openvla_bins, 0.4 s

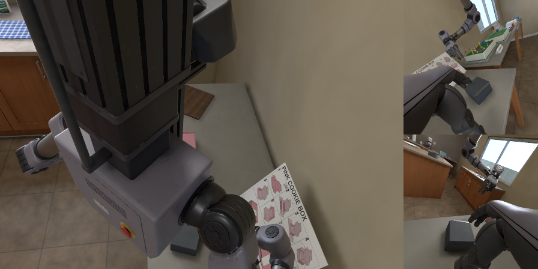R 71 383 1033, -36 63 69, -74 -65 20, 78, tips 15 0 124, 25 93 125, 5 93 125, -11 40 66, -27 37 59. L -232 189 1165, -3 84 55, -81 -34 47, 96, tips 15 12 123, 26 -106 124, 5 -107 125, -11 -40 66, -27 -38 60. Base. Camera 1252, 8 -64 -76

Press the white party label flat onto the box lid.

done
